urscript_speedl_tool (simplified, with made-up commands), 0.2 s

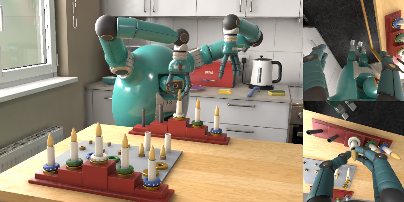R 117 280 1522, 0 100 1, 100 0 -4, 7, tips 0 -12 145, 12 12 146, -12 12 146. L 361 217 1705, 1 100 -1, -66 0 -75, 126, tips 0 75 145, 12 -74 147, -12 -74 147. Base. Camera 467, 0 20 98, 100 -1 0

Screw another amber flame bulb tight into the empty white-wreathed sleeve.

right: speedl(in_tool([0.001, 0.003, -0.019, 0.00, 0.00, 0.00]), a=5)
right: rq_move(255)
right: set_thumb([0.000, 0.000, 0.000])
right: set_index([0.000, 0.000, 0.000])
right: set_middle([0.000, 0.000, 0.000])
left: speedl(in_tool([0.000, 0.000, 0.000, 0.00, 0.00, 0.00]), a=5)
left: rq_move(0)
left: set_thumb([0.000, 0.000, 0.000])
left: set_index([0.000, 0.000, 0.000])
left: set_middle([0.000, 0.000, 0.000])
set_base([0.000, 0.000, 0.00])
